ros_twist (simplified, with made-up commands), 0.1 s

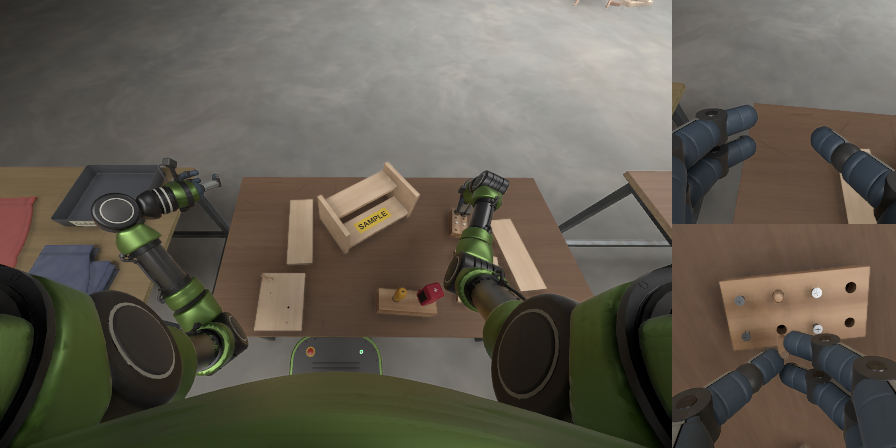R 632 -495 88, -6 -2 -100, -97 23 5, 0, tips 0 -9 146, 12 9 147, -12 4 146. L 552 368 379, 86 0 -51, 0 -100 0, 35, tips 0 27 146, 12 -26 147, -12 -26 147. Base. Head 0 60. Camera 100 0 909, 50 0 -87, 0 -100 0

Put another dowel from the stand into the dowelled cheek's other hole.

right_twist: {linear: {x: 0.000, y: 0.000, z: 0.000}, angular: {x: 0.00, y: 0.00, z: 0.00}}
right_gripper: {position: 0.000}
right_thumb: {thumb_x: 0.000, thumb_y: 0.000, thumb_z: 0.000}
right_index: {index_x: 0.000, index_y: 0.000, index_z: 0.000}
right_middle: {middle_x: 0.000, middle_y: 0.000, middle_z: 0.000}
left_twist: {linear: {x: 0.000, y: 0.000, z: 0.000}, angular: {x: 0.00, y: 0.00, z: 0.00}}
left_gripper: {position: 0.036}
left_thumb: {thumb_x: 0.000, thumb_y: 0.000, thumb_z: 0.000}
left_index: {index_x: 0.000, index_y: 0.000, index_z: 0.000}
left_middle: {middle_x: 0.000, middle_y: 0.000, middle_z: 0.000}
cmd_vel: {linear: {x: 0.000, y: 0.000}, angular: {z: 0.00}}
head: {pan: 0.00, tilt: 0.00}
